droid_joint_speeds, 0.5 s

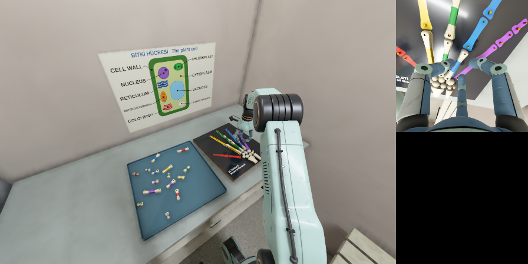R joints 41 41 69 8 62 55, 449 -400 65, 0 0 -100, -16 -99 0, 32, tips 0 -24 146, 21 12 146, -21 12 146. Torso joints 165. Base. Camera 52 165 646, 65 -41 -64, -53 -85 0

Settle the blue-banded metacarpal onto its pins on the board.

[-0.02, 0.07, -0.11, -0.06, 0.12, 0.12, 0.75, 0.000, -0.004, 0.000, 0.004, 0.002, 0.000, -0.004, 0.001, 0.000, 0.000, 0.000, 0.000, 0.000]
